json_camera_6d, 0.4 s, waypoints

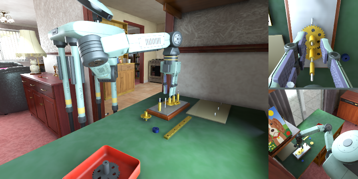R 177 7 668, 1 97 25, -73 -17 67, 26. Base. Camera 1083, -1 -97 -25
{"arm": {"position": [0.177, 0.007, 0.668], "rotation": [-0.687, 0.189, -0.701, -0.726, -0.167, 0.667], "gripper": 0.026}, "base": [0.000, 0.000, 0.000]}

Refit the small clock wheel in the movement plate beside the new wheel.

{"arm": {"position": [0.073, 0.029, 0.582], "rotation": [-0.688, 0.188, -0.701, -0.726, -0.170, 0.666], "gripper": 0.026}, "base": [0.000, 0.000, 0.000]}
